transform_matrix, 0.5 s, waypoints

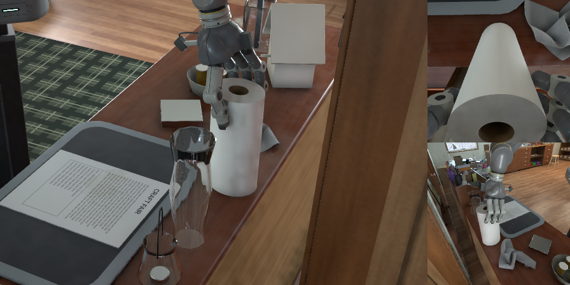R 589 475 196, 22 21 -95, -66 75 2, 90, tips 0 -60 176, 30 48 178, 0 54 178, -30 48 178. Camera 1683 -25 916, -76 32 -56, 35 93 5
matrix: -0.718 -0.661 0.217 0.589 -0.626 0.750 0.213 0.475 -0.304 0.018 -0.953 0.196; gripper: 0.090; thumb: 0.000 -0.060 0.176; index: 0.030 0.048 0.178; middle: 0.000 0.054 0.178; ring: -0.030 0.048 0.178

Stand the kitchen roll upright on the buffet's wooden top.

matrix: -0.716 -0.661 0.223 0.589 -0.623 0.750 0.223 0.475 -0.314 0.021 -0.949 0.195; gripper: 0.133; thumb: 0.000 -0.080 0.176; index: 0.030 0.076 0.178; middle: 0.000 0.076 0.178; ring: -0.030 0.079 0.178
